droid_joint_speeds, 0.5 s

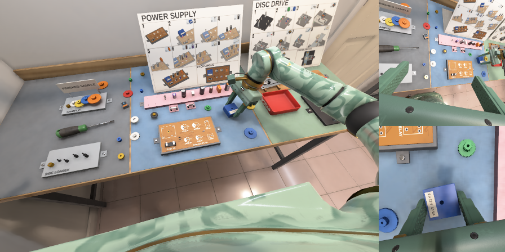R joints 55 51 -52 93 -131 103 -100, 485 -271 26, -6 31 -95, 98 18 0, 52. L joints 33 85 16 138 -99 93 17, 371 274 360, 52 -44 -73, -27 -90 35, 110. Torso joints 305. Base. Head -12 58. Camera 146 -15 505, 52 -11 -85, -21 -98 0

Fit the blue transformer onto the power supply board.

[0.08, 0.03, 0.00, 0.07, 0.02, 0.08, 0.02, 0.64, 0.00, -0.01, 0.01, 0.00, -0.01, 0.02, 0.00, 0.00, 0.000, 0.000, 0.000, 0.000, 0.00, 0.00]
